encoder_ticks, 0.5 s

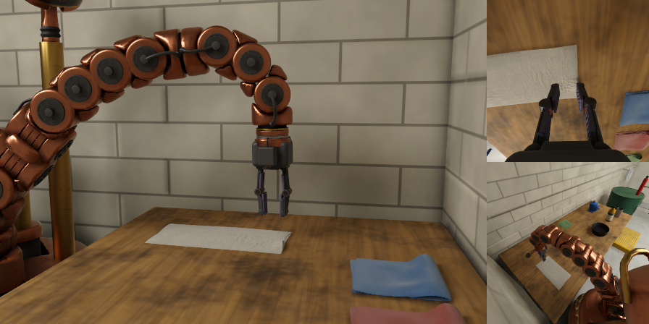R joints -64 14 5 10 -8 32 -73, 394 501 71, 1 1 -100, 77 63 2, 30. Torso joints 446. Camera 1121 -24 297, -84 52 -15, 53 85 0
1324,2206,2106,2164,1959,2412,1213,30,446

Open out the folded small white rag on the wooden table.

1289,2128,2098,2262,1952,2363,1525,35,445
